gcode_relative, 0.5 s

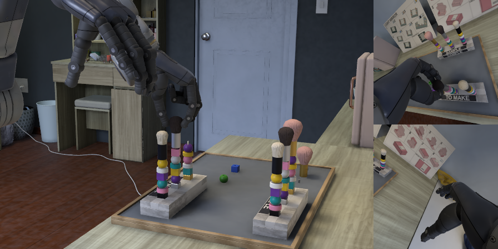R 460 -245 1098, 0 0 -100, 100 0 0, 96, tips 15 -12 123, 21 106 124, 4 106 125, -13 107 122, -28 104 102. L 415 76 978, 0 0 -100, -91 -41 0, 20, tips 15 -29 124, 24 -64 126, 6 -65 126, -10 -41 65, -21 -39 58. Base. Camera 822 -856 1198, -37 90 -22, 92 38 1

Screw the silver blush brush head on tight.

T2 G91 G1 X1.2 Y-0.6 Z-0.4 A0.1 B0.2 C-38.6 S4.5
T2 M100 (thumb) -0.2 -1.4 -0.2
T2 M100 (index) -0.1 2.0 -0.2
T2 M100 (middle) 0.0 2.3 -1.3
T2 M100 (ring) 0.1 0.1 -3.9
T2 M100 (little) 0.6 -0.1 -1.3
